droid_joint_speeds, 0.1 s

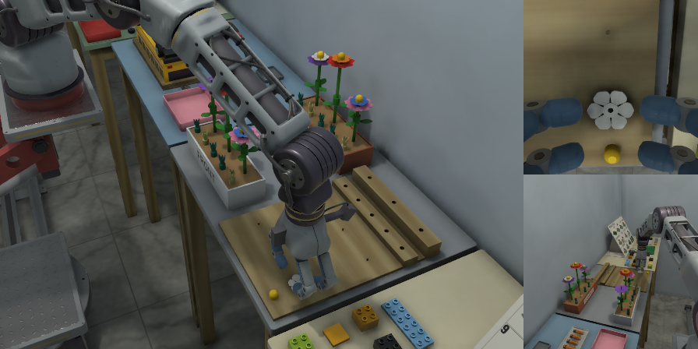R joints 66 65 56 0 59 24, 585 -678 38, 0 1 -100, -1 -100 -1, 37, tips 18 -26 130, 18 27 130, -18 27 130, -18 -28 130. Torso joints 408. Base. Camera 286 -1161 734, 33 69 -64, 90 -43 0

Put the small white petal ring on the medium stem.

[-0.01, 0.09, 0.00, 0.00, -0.08, 0.01, 0.72, 0.000, -0.022, 0.000, 0.000, 0.000, 0.000, 0.000, 0.000, 0.000, 0.000, 0.000, 0.000, 0.000, 0.000, 0.000, 0.00]
